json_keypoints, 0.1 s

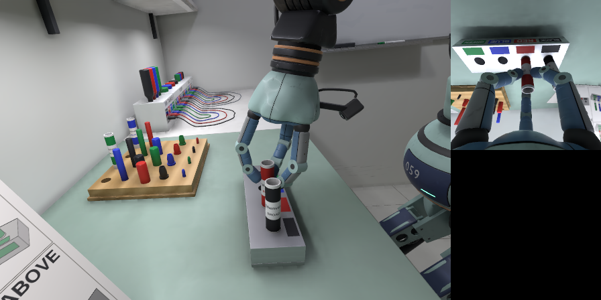R 436 204 90, 23 5 -97, 49 86 16, 15, tips 0 -14 146, 15 9 146, -14 9 146. Base. Camera 475 514 277, 6 -91 -41, -100 -3 -9
{"arm": {"points": [408.1, 198.1, 206.3, 427.0, 188.4, 86.8, 444.2, 218.8, 92.3], "thumb": [0.0, -13.8, 145.5], "index": [14.7, 8.6, 145.6], "middle": [-13.7, 8.6, 145.7]}, "base": [0.0, 0.0, 0.000]}

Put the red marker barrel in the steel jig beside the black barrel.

{"arm": {"points": [408.1, 197.9, 204.1, 430.4, 194.2, 85.7, 440.8, 212.6, 89.1], "thumb": [0.0, -12.8, 145.5], "index": [13.7, 7.6, 145.6], "middle": [-12.7, 8.6, 145.8]}, "base": [-0.2, -0.1, 0.000]}
